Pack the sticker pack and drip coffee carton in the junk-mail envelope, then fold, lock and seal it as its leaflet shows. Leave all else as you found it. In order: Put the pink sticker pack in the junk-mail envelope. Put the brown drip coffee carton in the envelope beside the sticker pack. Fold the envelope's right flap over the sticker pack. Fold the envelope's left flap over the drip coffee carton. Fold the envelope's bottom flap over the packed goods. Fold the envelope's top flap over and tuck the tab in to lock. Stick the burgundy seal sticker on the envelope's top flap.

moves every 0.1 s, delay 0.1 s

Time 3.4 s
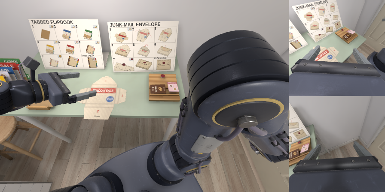C555 R598611319525548584594510466110e527530276 L446591328560550562570505429110e419534219

hold
R500497499 L500497499
R500491499e500491500 L500491499e500491500
R500483500e502482500 L500483500e500482501
R501476500e500477500 L501476500e500477500
R500473500e495479499 L501473500e500479498
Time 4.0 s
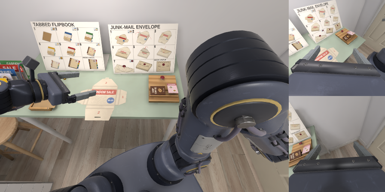C555 R598611319525548584594510466110e526531276 L445591328560550562570505429110e419535219

R500474499e495479499 L500473499e500479498
R500478499e499479500 L500478499e500479500
R500480500e501479500 L500480500e500479500
R500479500e501479500 L500479500e500479501
R500483500e505479501 L500483499e500479502
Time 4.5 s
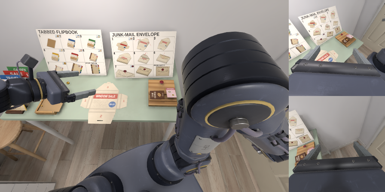C555 R598610319525548584594510466110e525531275 L445590328560550562570505429110e419536218

R501491499e508483501 L500491499e500484502
Re505492501
hold
hold
hold
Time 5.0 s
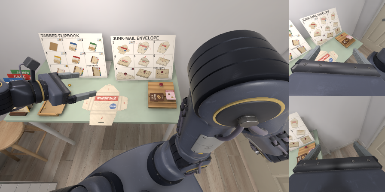C555 R598611319525548584594510466110e527530276 L445592328560550562570505429110e419534219

R500499500
B500503495
B501512483
B502524467
B503536453
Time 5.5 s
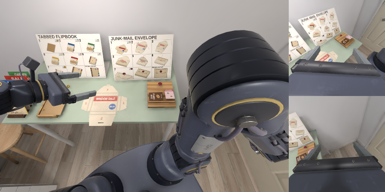C555 R598612319525548584594510466110e526530275 L445591328560550562570505429110e418534219

B505544441
L499499499 B506549433
B506551429
B506550431
B506547436
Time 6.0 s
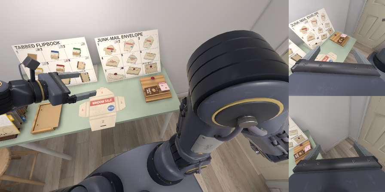C555 R598611319525548584594510466110e528530278 L446591328560550562570505429110e422534218

B504540447
B503531459
B501519474
hold
hold
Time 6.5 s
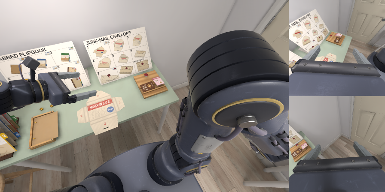C555 R599611319525548584594510466110e528530276 L446591328560550562570504429110e421534219

hold
hold
hold
hold
hold
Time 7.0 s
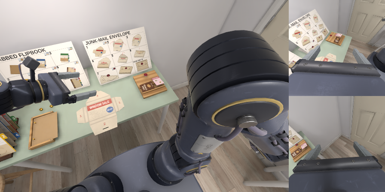C555 R598611319525548584594510466110e527530276 L446591328560550562570505429110e419534219

hold
hold
L500500500
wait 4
Re500500496
R500500500
Re499500493
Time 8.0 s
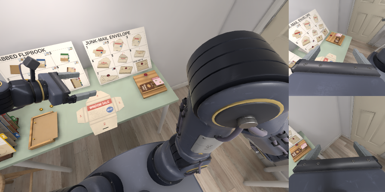C555 R598611319525548584594510467110e527530275 L445591328560550562570505429110e419534219

hold
hold
hold
hold
R490506510496497501460 L495507500494500505460
R479513522492493502460 L489514500489500511460
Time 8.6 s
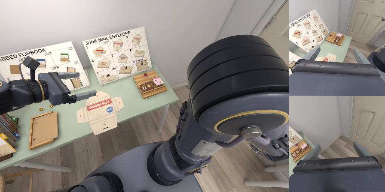C555 R598611319525548584594510466110e526530273 L446591328560550562570505429110e419534219

R471517530489490502460 L486517501487499513460
R467520535487488502460 L485518501487499513460
R466521536487489501472e501500496 L485518500487499513460
R465521536488489501500e508499500 L484519500487500513460
R464521536489488500500 L483521500487500513460
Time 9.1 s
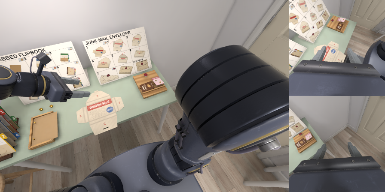C555 R583621335509565575598507481065e524530270 L438600329546574548570504428064e418534226

R464521536490488500500 L481524500487499513460
R464522536492489499500 L476528500487499513464
R465521536494489499500 L472532500488500512500
R465521536496489499500 L469535499492501507500
R466520534498489499500 L468536499
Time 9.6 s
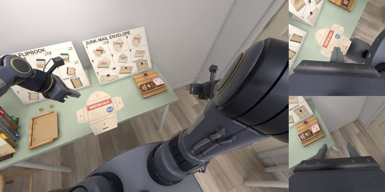C555 R564633355496577563600505501065e539529273 L427614329526592529569503428000e417534238

R472515527500492499500 L474528498501500498500
R481509518501495500500 L483517498503500496500
R486506514501496500500 L487513498504500496500
R486506514501495500500 L488513499505500496500
R485508515501495500500e525512520 L487513500505500495500
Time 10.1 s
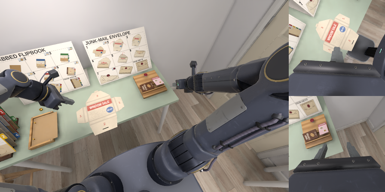C555 R551640368488578561599503515065e563533283 L414628329529591529569501427000e412536245

R478513522502493500500 L484516499507501491500
R469517529503491499500 L481520499510501488500
R467519533505491500500 L480520498512500487500
R465518534506490500500 L480519498513500487500
R470516530506491501500 L482517498512500487500
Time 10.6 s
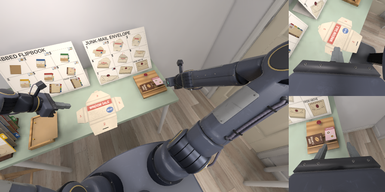C555 R537649381480575563596501529065e582547302 L405638329544580541568500427000e403542248

R475513524506492501500 L484515498511500488500
R486507514 L490509498507500492500
L497503499
R500499499
L501499499
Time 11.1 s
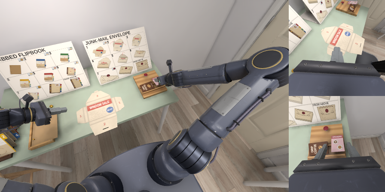C555 R527654392473571565592500539065e589562316 L399644328556564552568499427000e392550249

hold
hold
R501499499
R501498499 L500499498
R501498499
hold
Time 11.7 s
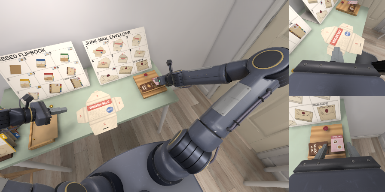C555 R527654392473570565592500539065e589562316 L399644328556564552568500427000e392550249

hold
R496508510499500500500
R492516520497500500500
R490521524496500500500
R492520519
R496519511499500500500
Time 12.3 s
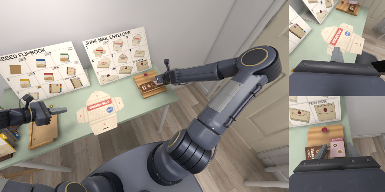C555 R524660399473573563592501539065e586566324 L399644328556564552568500427000e392550249

R499516504 L501499499
R500510499
R501506498
hold
hold
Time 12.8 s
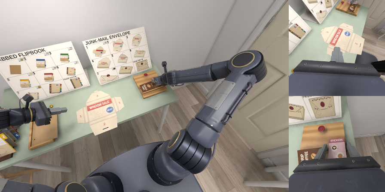C555 R523668402473573562592502539065e586574329 L399644328556564552568500427000e392550249

hold
R500499499500500500495
hold
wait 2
R500499499500500500495
R500499499500500500495
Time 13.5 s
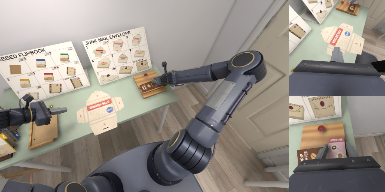C555 R523668402473574562592502539060e586574329 L399644328556564552568500427000e392550249

R500499499500500500495
hold
R500499499500500500495
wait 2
R499487498
R496475497
R484470490501500500500
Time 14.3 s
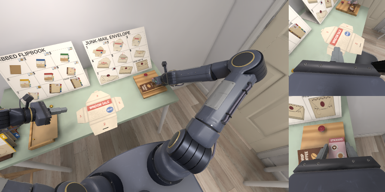C555 R523666402473574562592502539057e585572328 L399644328556564552568500427000e392550249

R472473483502500501500
R463484478502500501500
R458494476502500501500e494512515
R455499475503500501500e491519522
R457500475503500501500
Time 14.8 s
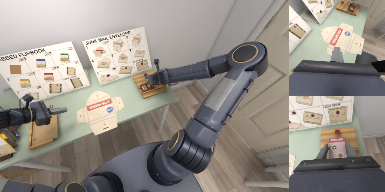C555 R507656393472572564592502539057e580566329 L399644328556564552568500427000e392550249

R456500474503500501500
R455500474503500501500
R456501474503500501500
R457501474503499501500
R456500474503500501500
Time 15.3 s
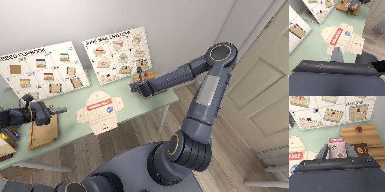C555 R484656380471567568592501539057e567575342 L399644328556564552568500427000e392550249

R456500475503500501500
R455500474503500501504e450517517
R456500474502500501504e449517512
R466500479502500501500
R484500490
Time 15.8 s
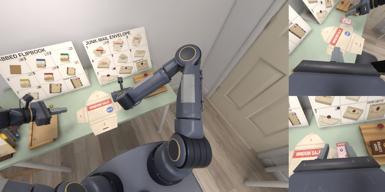C555 R460657366470563571592501539052e542583351 L399644328556564552568500427000e393550249

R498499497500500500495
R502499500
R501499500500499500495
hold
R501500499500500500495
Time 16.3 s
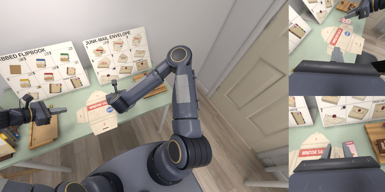C555 R456656364469563572592500539036e537584352 L399644328556564552568500427000e393550249

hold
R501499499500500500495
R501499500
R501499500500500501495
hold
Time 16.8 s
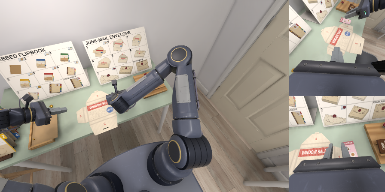C555 R456657364469563571592500539026e537584352 L399644328556564552568499427000e393550249

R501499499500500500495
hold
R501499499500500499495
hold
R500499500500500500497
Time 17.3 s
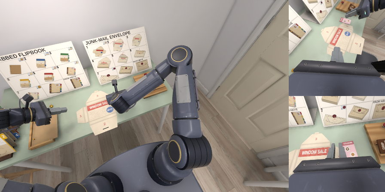C555 R456656364469563571592500539011e537584352 L399644328556564552568499427000e393550249

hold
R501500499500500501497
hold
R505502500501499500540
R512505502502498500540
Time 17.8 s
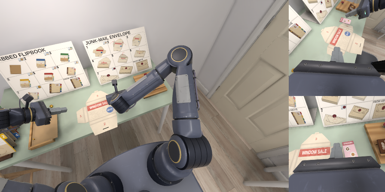C555 R456657364469563571592501539000e537584352 L399644328556564552568500427000e393550249

R520509503503497501540
R526511504503496502540
R526511504503496502540
R524511504503496501536
R517508502502497501500
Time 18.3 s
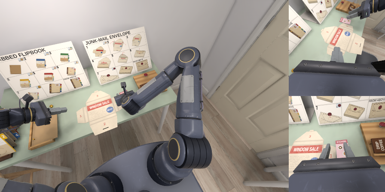C555 R466661366464559572590500544051e547586352 L399644328556564552568500427000e392550249

R508503501
hold
hold
hold
R497505507501500500496
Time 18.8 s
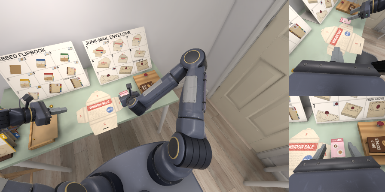C555 R470664367462557572589500547072e552587352 L399644328556564552568499427000e393550249

R492512516
R490515518
R492515516
R495514512
R497513507
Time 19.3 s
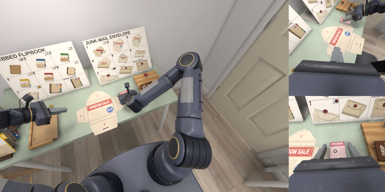C555 R466670374462557573589500546068e550593354 L399644328556564552568500427000e393550249

R499509503
R500505500
hold
hold
R501499500500500500493
hold
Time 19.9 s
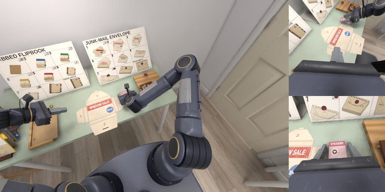C555 R465674376462557573589500547068e549597355 L399644328556564552568500427000e393550249

hold
R500499499500500500493
hold
R500499499500500500493
hold
